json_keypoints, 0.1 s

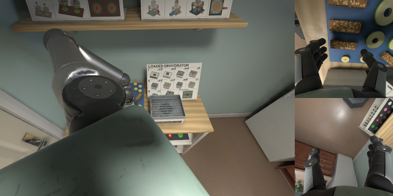R 490 -272 459, 0 0 -100, 0 100 0, 126, tips 0 -75 145, 23 74 147, 0 74 147, -23 74 147. L 218 482 59, 1 1 -100, 51 86 1, 91, tips 0 55 145, 23 -54 147, 0 -54 147, -23 -54 147. Base. Head 58 52. Camera 94 65 781, 33 52 -79, 85 -53 0
{"right": {"points": [489.9, -271.5, 579.1, 489.7, -344.6, 459.1, 489.8, -198.5, 459.1], "thumb": [0.0, -75.3, 145.1], "index": [23.0, 73.6, 146.7], "middle": [0.0, 73.6, 146.7], "ring": [-23.0, 73.6, 146.7]}, "left": {"points": [216.9, 481.3, 178.7, 245.8, 529.8, 59.1, 189.6, 433.9, 58.3], "thumb": [0.0, 55.2, 145.2], "index": [23.0, -53.9, 146.7], "middle": [0.0, -53.6, 146.7], "ring": [-23.0, -53.6, 146.7]}, "base": [0.0, 0.0, 0.000], "head": [1.008, 0.910]}

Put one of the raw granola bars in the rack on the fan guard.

{"right": {"points": [489.8, -271.5, 579.2, 489.5, -344.6, 459.2, 489.5, -198.5, 459.1]}, "left": {"points": [216.5, 481.3, 178.8, 245.5, 530.2, 59.2, 188.9, 433.7, 58.4], "thumb": [0.0, 55.6, 145.2], "index": [23.0, -54.2, 146.7], "middle": [0.0, -54.0, 146.6], "ring": [-23.0, -54.0, 146.7]}}
